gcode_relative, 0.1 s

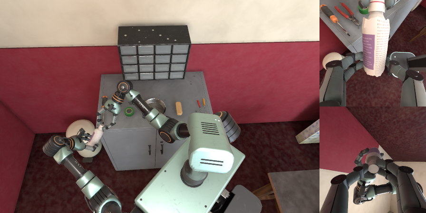R 572 -17 186, -1 80 -60, -95 -19 -24, 14, tips 0 -16 145, 12 14 145, -12 16 145. L 570 67 122, -4 -61 -79, -100 2 4, 41, tips 0 32 145, 12 -25 146, -12 -25 146. Camera 35 195 1167, 33 -43 -84, -76 -65 3

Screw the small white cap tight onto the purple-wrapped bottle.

T1 G91 G1 X0.0 Y0.0 Z0.0 A-0.7 B6.9 C-5.0 S0.0
T2 G91 G1 X0.0 Y0.0 Z0.0 A0.0 B0.0 C0.0 S25.6
